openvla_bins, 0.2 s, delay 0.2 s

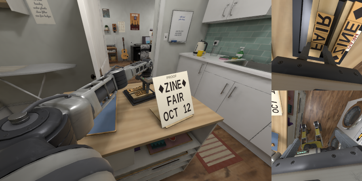R 299 -3 -26, 0 85 52, 71 37 -60, 110. L 78 -2 712, 2 85 53, -47 -46 76, 39. Base. Head 45 32. Camera 413, 0 -85 -52

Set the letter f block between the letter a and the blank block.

128 128 128 128 128 128 255 128 128 128 128 128 128 124 128 128 128 128 128
